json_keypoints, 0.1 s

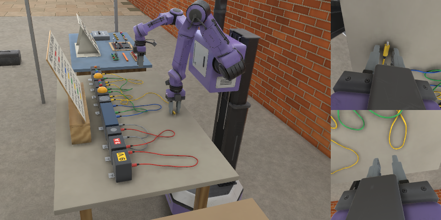R 390 -334 947, 0 0 -100, 4 -100 0, 30. L 277 74 820, 0 0 -100, 100 3 0, 30. Base. Camera 722 1394 1569, -25 -84 -47, -96 26 5
{"right": {"points": [389.0, -333.9, 1066.7, 388.4, -309.2, 946.7, 390.6, -359.0, 946.8]}, "left": {"points": [277.6, 73.9, 939.5, 302.4, 74.3, 819.5, 252.6, 73.1, 819.6]}, "base": [0.0, 0.0, 0.000]}

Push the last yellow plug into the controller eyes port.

{"right": {"points": [389.3, -333.5, 1066.7, 388.5, -308.8, 946.7, 390.7, -358.6, 946.7]}, "left": {"points": [277.7, 74.6, 933.8, 302.7, 74.8, 813.8, 252.9, 73.5, 813.8]}, "base": [0.2, 0.0, 0.001]}
